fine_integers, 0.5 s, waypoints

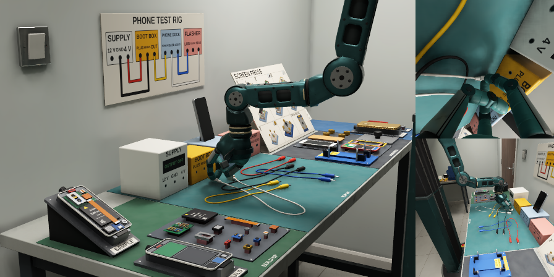R 457 73 24, 60 -12 -79, 78 -15 61, 13, tips 0 30 106, 7 4 153, -7 4 154. Base. Camera -382 1265 454, 57 -79 -22, -81 -59 -1
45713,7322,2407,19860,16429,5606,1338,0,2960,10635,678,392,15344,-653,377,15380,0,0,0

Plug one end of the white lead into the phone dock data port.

45399,7288,3579,19891,16449,5575,0,0,2905,10614,-270,-152,14915,207,-173,14948,-22,0,-1
